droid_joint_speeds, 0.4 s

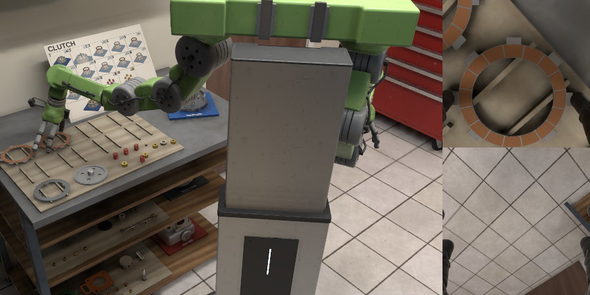R joints 20 -38 63 93 107 162 -3, 349 -296 85, 0 0 -100, 0 100 0, 126, tips 18 -74 147, 18 74 147, -18 74 147, -18 -74 147. L joints 62 33 23 37 144 93 -89, 343 765 29, 0 30 -95, 100 0 0, 126, tips 18 98 131, 18 -104 128, -18 -69 145, -18 63 147. Torso joints 730. Base. Camera -1082 102 976, 83 3 -55, 6 -100 3

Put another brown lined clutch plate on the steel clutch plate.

[0.00, 0.00, 0.00, 0.00, 0.00, 0.00, 0.00, 0.00, 0.000, 0.000, 0.000, 0.000, 0.000, 0.000, 0.000, 0.000, 0.000, 0.000, 0.000, 0.000, -0.01, -0.09, 0.22, 0.09, -0.11, 0.28, -0.14, 0.00, 0.000, 0.000, 0.000, 0.000, 0.000, 0.000, 0.000, 0.000, 0.000, 0.000, 0.000, 0.000, 0.000, 0.000, 0.000, 0.000]
